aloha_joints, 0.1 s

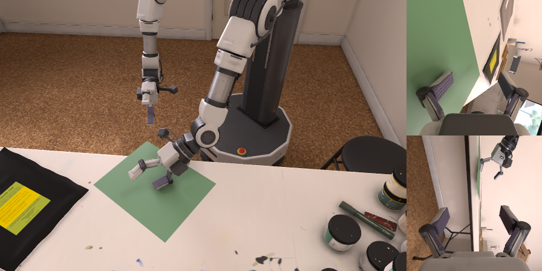R joints 79 -17 67 142 -72 -85, 636 82 742, 59 80 -10, 7 8 99, 96. L joints 91 14 58 135 -33 -64, 811 348 781, 85 -19 -50, 49 -11 87, 94. Torso joints 655. Camera 962 789 1428, -44 -53 -73, -77 64 -1
[1.582, 0.248, 1.010, 2.350, -0.577, -1.121, 0.98, 1.372, -0.299, 1.165, 2.476, -1.263, -1.483, 1.00, 0.655]

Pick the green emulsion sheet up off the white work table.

[1.575, 0.193, 0.997, 2.243, -0.608, -1.051, 0.98, 1.361, -0.308, 1.134, 2.498, -1.240, -1.480, 1.00, 0.655]
